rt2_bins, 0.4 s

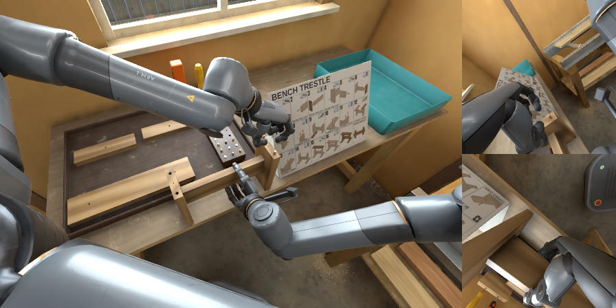R 442 100 944, 74 67 -1, 0 -1 -100, 63, tips 17 5 124, 27 84 125, 6 85 125, -16 85 121. L 485 24 1078, -3 -6 -100, -66 75 -3, 9, tips 17 -28 108, 26 -64 109, 6 -44 75, -13 -40 66. Base. Camera 120 21 1498, 57 17 -80, 29 -96 0

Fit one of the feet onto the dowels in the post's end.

0 128 128 128 128 128 128 126 128 128 128 128 128 128 128 128 128 128 128 128 128 128 128 128 128 128 128 127 148 141 130 104 142 128 112 160 128 122 156 128 128 128
